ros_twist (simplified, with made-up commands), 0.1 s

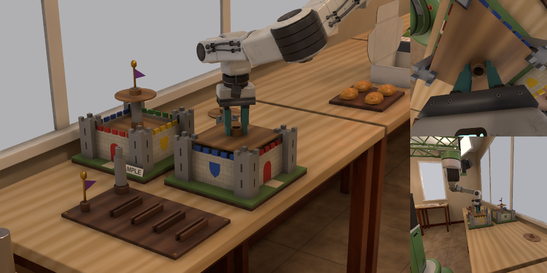R 575 195 144, 0 0 -100, 71 71 0, 34. Base. Camera -371 1609 771, 56 -75 -35, -81 -59 -2

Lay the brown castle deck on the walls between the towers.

twist: {linear: {x: -0.001, y: 0.001, z: -0.025}, angular: {x: 0.00, y: 0.00, z: 0.00}}
gripper: {position: 0.024}
cmd_vel: {linear: {x: 0.000, y: 0.000}, angular: {z: 0.00}}
